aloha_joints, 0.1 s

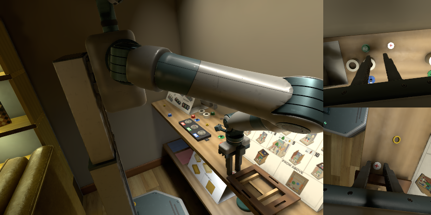R joints 74 48 -122 118 56 -59 -15, 426 -270 17, 0 0 -100, 99 13 0, 36. L joints 71 39 -95 94 -113 72 -112, 635 231 93, 12 2 -99, 14 -99 0, 36. Torso joints 831. Base. Camera 21 -786 652, 21 89 -41, 95 -29 -14
[1.240, 0.681, -1.652, 1.646, -1.977, 1.259, -1.958, 0.28, 1.300, 0.845, -2.136, 2.063, 0.969, -1.025, -0.259, 0.28, 0.831, 0.000, 0.000, 0.000]

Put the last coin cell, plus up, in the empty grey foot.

[1.240, 0.681, -1.652, 1.646, -1.977, 1.259, -1.958, 0.28, 1.299, 0.844, -2.136, 2.060, 0.970, -1.024, -0.260, 0.10, 0.831, 0.000, 0.000, 0.000]
